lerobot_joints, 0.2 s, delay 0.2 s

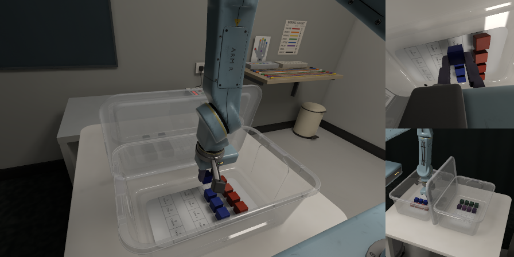R joints -13 53 1 129 19 -14 2, 454 93 66, 17 0 -98, -1 -100 0, 25. Torso joints 595. Base. Camera 100 298 441, 79 -37 -49, -39 -92 6
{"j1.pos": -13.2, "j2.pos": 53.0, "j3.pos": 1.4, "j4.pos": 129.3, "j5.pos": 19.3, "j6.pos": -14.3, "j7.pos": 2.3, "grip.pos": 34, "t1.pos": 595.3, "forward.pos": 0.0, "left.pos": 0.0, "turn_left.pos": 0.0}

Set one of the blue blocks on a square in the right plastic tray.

{"j1.pos": -17.7, "j2.pos": 37.5, "j3.pos": -4.2, "j4.pos": 132.4, "j5.pos": 16.6, "j6.pos": 0.6, "j7.pos": -1.9, "grip.pos": 0, "t1.pos": 595.3, "forward.pos": 0.0, "left.pos": 0.0, "turn_left.pos": 0.0}
